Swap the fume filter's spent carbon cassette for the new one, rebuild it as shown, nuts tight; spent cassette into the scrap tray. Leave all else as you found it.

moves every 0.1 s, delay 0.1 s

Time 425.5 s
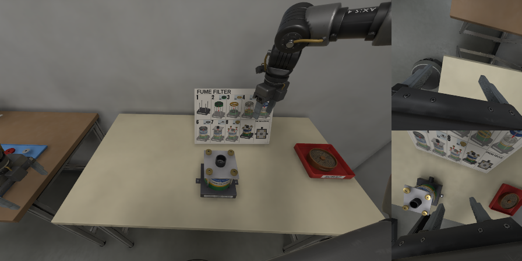C544 R563594370500600500586500551060e603510324 L359630312500600500505500600110e348540257

done
